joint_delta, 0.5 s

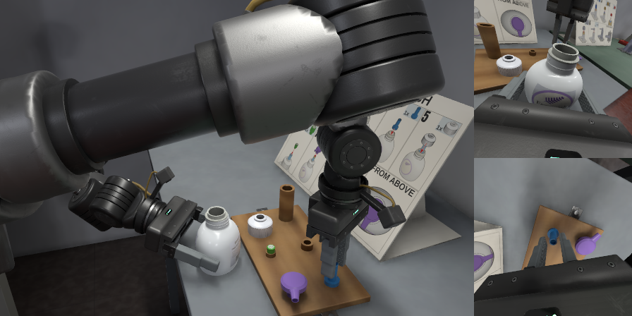R joints 109 31 -126 95 -62 14 -136, 557 -286 52, 0 0 -100, -95 -31 0, 26. L joints 41 13 -94 116 33 -48 -151, 439 -135 38, 63 -73 -26, -76 -65 0, 91. Torso joints 703. Base. Camera 145 -658 500, 48 76 -44, 85 -53 -1

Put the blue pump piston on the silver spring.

R496500499499503496499494 L501500500498497500504490 B500500500
